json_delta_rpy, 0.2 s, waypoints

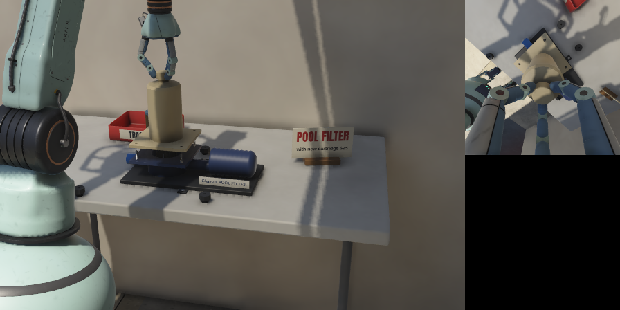R 455 42 1039, 0 0 -100, 54 -84 -1, 28, tips 0 -21 146, 19 11 146, -20 12 146. Base. Camera -736 -735 1389, 83 41 -38, 44 -90 -1

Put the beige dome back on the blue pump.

{"arm": {"position": {"x": -1.2, "y": 1.0, "z": -4.0}, "rotation": {"roll": 0.0, "pitch": 0.0, "yaw": -0.5}, "grip": 0.10, "thumb": {"thumb_x": 0.0, "thumb_y": 23.0, "thumb_z": -12.0}, "index": {"index_x": -26.8, "index_y": -15.7, "index_z": -16.9}, "middle": {"middle_x": 27.9, "middle_y": -17.7, "middle_z": -17.9}}, "base": {"forward": 0.0, "left": -0.1, "turn_left": 0.0}}
